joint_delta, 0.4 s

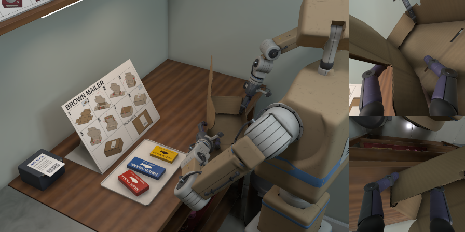R joints 93 46 -121 97 -43 2 35, 424 -274 31, 16 27 -95, -28 93 22, 29, tips 0 -26 146, 0 20 146. L joints 33 25 -70 85 -8 3 81, 422 -37 47, 41 -88 -26, -71 -12 -70, 67, tips 0 47 147, 0 -37 146. Torso joints 558. Base. Camera -327 1030 1058, 54 -61 -58, -75 -67 0

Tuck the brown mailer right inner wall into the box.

R491522506482526545467484t500506499i500493499 L499492490482506503475518t500520497i500502500 B500500500
